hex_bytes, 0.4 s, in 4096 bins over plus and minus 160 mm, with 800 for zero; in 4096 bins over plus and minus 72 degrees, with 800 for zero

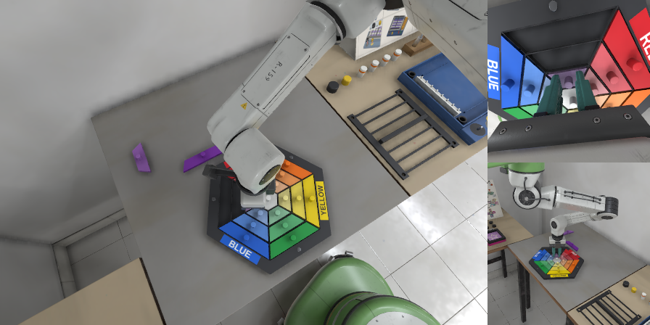R 20 575 161, 0 100 0, 1 0 100, 25. Base. Head -45 66. Camera 607, 0 91 41, 100 0 0

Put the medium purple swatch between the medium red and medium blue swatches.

88282D6BF8018007E9BCD800800800800800
